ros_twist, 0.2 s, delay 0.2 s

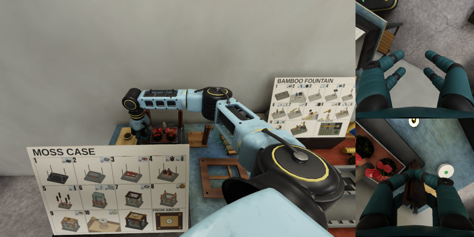R 547 -175 134, 1 1 -100, -15 99 1, 0, tips 19 -5 130, 19 5 130, -19 5 130, -19 -6 130. L 443 394 253, 1 0 -100, 10 100 0, 36, tips 19 26 131, 19 -26 131, -19 -26 131, -19 26 131. Base. Head -39 44. Camera 117 -50 654, 56 -45 -70, -62 -78 0

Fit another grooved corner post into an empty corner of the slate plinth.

right_twist: {linear: {x: -0.001, y: -0.003, z: -0.012}, angular: {x: 0.00, y: 0.00, z: 0.00}}
right_gripper: {position: 0.000}
right_thumb: {thumb_x: 0.000, thumb_y: 0.000, thumb_z: 0.000}
right_index: {index_x: 0.000, index_y: 0.000, index_z: 0.000}
right_middle: {middle_x: 0.000, middle_y: 0.000, middle_z: 0.000}
right_ring: {ring_x: 0.000, ring_y: 0.000, ring_z: 0.000}
left_twist: {linear: {x: 0.002, y: 0.000, z: -0.001}, angular: {x: 0.00, y: 0.00, z: 0.00}}
left_gripper: {position: 0.036}
left_thumb: {thumb_x: 0.000, thumb_y: 0.000, thumb_z: 0.000}
left_index: {index_x: 0.000, index_y: 0.000, index_z: 0.000}
left_middle: {middle_x: 0.000, middle_y: 0.000, middle_z: 0.000}
left_ring: {ring_x: 0.000, ring_y: 0.000, ring_z: 0.000}
cmd_vel: {linear: {x: 0.000, y: 0.000}, angular: {z: 0.00}}
head: {pan: 0.00, tilt: 0.00}
